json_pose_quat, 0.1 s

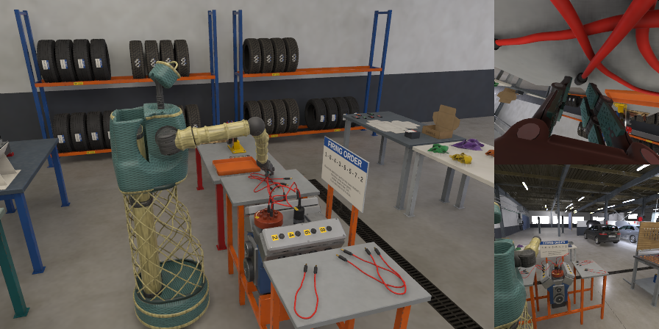R 841 178 45, 50 61 -61, -77 64 0, 28. Base. Camera -27 -2282 1128, 25 90 -37, 96 -27 -1
{"arm": {"position": [0.841, 0.178, 0.045], "rotation": [0.401, -0.382, 0.811, 0.191], "gripper": 0.028}, "base": [0.000, 0.000, 0.000]}

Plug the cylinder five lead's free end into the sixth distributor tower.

{"arm": {"position": [0.842, 0.177, 0.036], "rotation": [0.392, -0.386, 0.814, 0.187]}}
